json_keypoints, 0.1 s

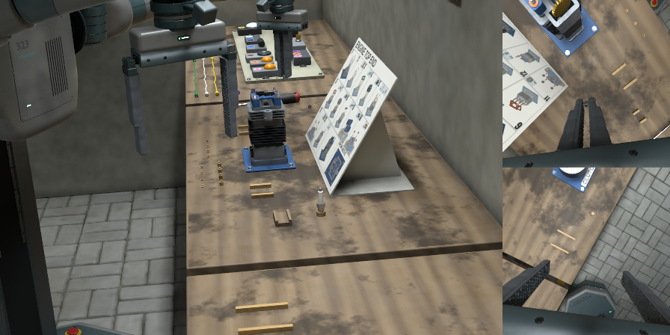R 732 -403 348, 0 0 -100, -64 -77 0, 128. L 457 573 177, 0 0 -100, -100 3 0, 9. Base. Camera 1329 -1380 734, -42 83 -36, 90 43 -6
{"right": {"points": [731.9, -403.9, 468.4, 779.4, -346.8, 348.6, 684.2, -460.1, 348.2]}, "left": {"points": [457.1, 572.8, 297.3, 443.0, 573.8, 177.2, 472.0, 572.9, 177.3]}, "base": [0.0, 0.0, 0.000]}

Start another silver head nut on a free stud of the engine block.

{"right": {"points": [731.6, -404.1, 468.6, 779.2, -346.9, 348.9, 684.0, -460.2, 348.3]}, "left": {"points": [478.0, 504.3, 322.7, 468.1, 502.6, 202.7, 488.1, 505.8, 202.8]}, "base": [0.1, 0.0, 0.000]}
